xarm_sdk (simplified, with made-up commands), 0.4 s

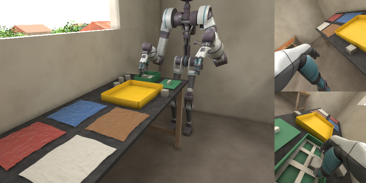R 542 -226 97, -1 0 -100, 100 7 -1, 70, tips 21 13 153, 30 103 155, 6 103 154. L 723 350 214, 0 0 -100, -100 0 0, 119, tips 21 13 152, 30 -130 154, 6 -130 154. Base. Camera 2142 700 565, -79 -50 -35, -53 85 -3
right.set_servo_cartesian([542.2, -226.0, 96.7, -179.3, 0.2, 93.9])
right.set_gripper_position(499)
right.move_thumb(21.2, 12.8, 153.4)
right.move_index(29.8, 102.7, 154.6)
right.move_middle(5.8, 103.3, 154.4)
left.set_servo_cartesian([722.7, 350.0, 214.2, 180.0, 0.0, -90.0])
left.set_gripper_position(850)
left.move_thumb(21.4, 13.5, 151.9)
left.move_index(30.0, -129.6, 153.6)
left.move_middle(5.8, -130.1, 154.5)
base.move(0.0, 0.0, 0.0)

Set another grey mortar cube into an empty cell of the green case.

right.set_servo_cartesian([543.1, -228.5, 99.2, -179.2, 0.2, 93.4])
right.set_gripper_position(503)
right.move_thumb(21.4, 12.3, 153.4)
right.move_index(29.8, 103.0, 154.7)
right.move_middle(5.8, 103.7, 154.4)
left.set_servo_cartesian([722.6, 350.1, 214.1, 179.9, 0.0, -90.0])
base.move(-0.1, -0.1, 0.0)
